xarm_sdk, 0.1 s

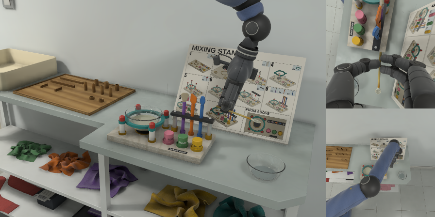R 894 -586 127, -11 20 -97, 86 51 0, 0, tips 0 -12 159, 15 9 160, -15 9 160. Base. Camera 134 -1137 518, 62 68 -40, 75 -66 3
arm.set_servo_cartesian([894.3, -585.8, 126.8, 179.8, -13.2, 120.8])
arm.set_gripper_position(0)
arm.move_thumb(0.0, -11.7, 158.8)
arm.move_index(15.2, 8.5, 160.0)
arm.move_middle(-15.2, 8.6, 160.0)
base.move(0.0, 0.0, 0.0)

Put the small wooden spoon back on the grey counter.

arm.set_servo_cartesian([912.7, -606.2, 72.4, 180.3, -2.7, 127.8])
arm.set_gripper_position(3)
arm.move_thumb(0.0, -5.0, 155.2)
arm.move_index(15.2, 1.6, 155.1)
arm.move_middle(-15.2, 2.8, 156.7)
base.move(0.0, 0.1, 0.0)
